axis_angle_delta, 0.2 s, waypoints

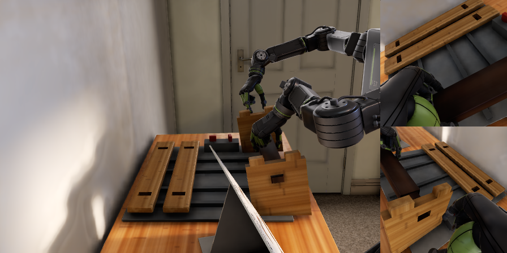R 407 -364 173, -26 33 -91, 85 52 -6, 35, tips 15 12 125, 15 81 126, 6 43 74, -10 41 66, -21 39 60. L 424 -54 134, -15 -22 -96, -99 5 14, 32, tips 15 -14 124, 15 -78 125, 6 -45 63, -10 -43 56, -22 -42 51. Base. Camera 625 1031 599, 4 -94 -33, -100 -2 -6

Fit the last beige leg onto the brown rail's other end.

right position: 0.3 3.1 -3.0; rotation: 0.37 0.22 -0.90 36.9; gripper: 3.5; thumb: 0.1 -0.1 0.0; index: 0.0 0.0 0.0; middle: 0.0 0.0 0.0; little: 0.0 0.0 0.0
left position: 0.0 0.1 0.1; rotation: 0.82 -0.51 0.26 0.1; gripper: 1.8; thumb: 0.1 -1.3 -0.2; index: 0.1 1.4 -0.2; middle: 0.0 0.0 0.2; ring: 0.0 0.1 0.0; little: 0.0 0.0 0.0
base: 0.0 0.0 0.0
